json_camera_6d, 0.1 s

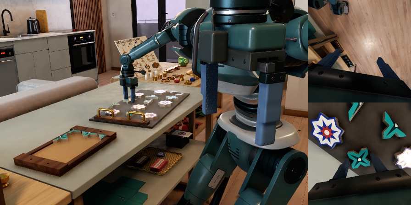R -128 -20 1633, 3 95 30, 57 22 -79, 63. L 104 20 406, 3 96 29, 36 26 -89, 110. Base. Camera 479, -3 -96 -29
{"right": {"position": [-0.128, -0.020, 1.633], "rotation": [0.820, -0.196, 0.538, 0.572, 0.224, -0.789], "gripper": 0.063}, "left": {"position": [0.104, 0.020, 0.406], "rotation": [0.932, -0.131, 0.339, 0.362, 0.261, -0.895], "gripper": 0.110}, "base": [0.000, 0.000, 0.000]}

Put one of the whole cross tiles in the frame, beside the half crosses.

{"right": {"position": [-0.129, -0.020, 1.633], "rotation": [0.825, -0.194, 0.531, 0.565, 0.226, -0.794], "gripper": 0.044}, "left": {"position": [0.104, 0.020, 0.406], "rotation": [0.932, -0.131, 0.339, 0.362, 0.261, -0.895], "gripper": 0.110}, "base": [0.000, 0.000, 0.000]}
